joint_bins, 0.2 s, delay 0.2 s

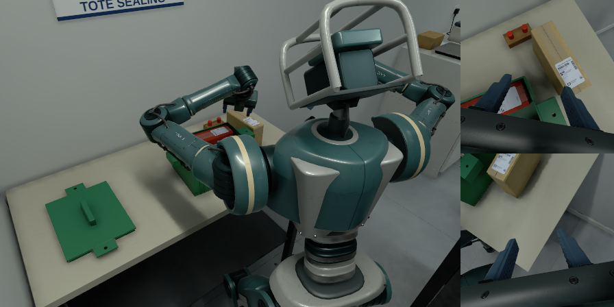R joints 95 63 -79 105 -73 76 -20, 479 -219 198, 22 45 -87, 89 -46 -1, 60. L joints 86 30 -72 111 -118 96 55, 501 70 185, 53 -7 -85, -31 -94 -12, 76. Torso joints 310. Base. Camera -469 404 763, 76 -25 -60, -29 -96 3

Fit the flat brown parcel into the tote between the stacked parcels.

128 128 128 128 128 128 128 139 148 105 111 96 145 131 170 176 127 128 128 128
